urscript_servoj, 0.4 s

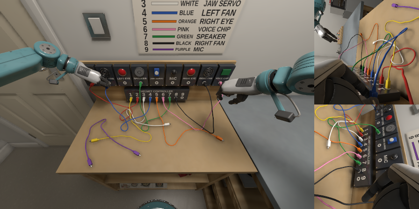R joints 99 75 -78 129 73 -60 -4, 491 -272 196, 34 -24 -91, 57 82 0, 11, tips 16 28 124, 15 66 125, 6 43 74. L joints 105 49 -98 67 140 -63 -119, 633 259 167, 54 -21 -82, 37 93 0, 0, tips 21 -43 122, 15 -62 127, 5 -36 72. Torso joints 238. Base. Head 0 46. Camera 178 0 493, 70 0 -72, 0 -100 0
servoj([1.7232, 1.3111, -1.3635, 2.2555, 1.2811, -1.0522, -0.0782]) # right
rq_move(226) # right
set_thumb([0.016, 0.028, 0.124]) # right
set_index([0.015, 0.066, 0.125]) # right
set_middle([0.006, 0.043, 0.074]) # right
servoj([1.8327, 0.8604, -1.7085, 1.1754, 2.4363, -1.0960, -2.0715]) # left
rq_move(255) # left
set_thumb([0.021, -0.043, 0.122]) # left
set_index([0.015, -0.062, 0.127]) # left
set_middle([0.005, -0.036, 0.072]) # left
set_torso([0.238])
set_base([0.000, 0.000, 0.0000])
set_head([-0.0002, 0.8009])

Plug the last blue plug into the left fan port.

rq_move(227) # right
set_index([0.015, 0.065, 0.125]) # right
set_middle([0.006, 0.044, 0.074]) # right
servoj([1.8215, 0.8213, -1.6957, 1.1010, 2.4400, -1.1223, -2.0917]) # left
set_thumb([0.019, -0.062, 0.112]) # left
set_index([0.019, -0.038, 0.119]) # left
set_middle([0.005, -0.035, 0.072]) # left
set_head([0.0019, 0.8010])
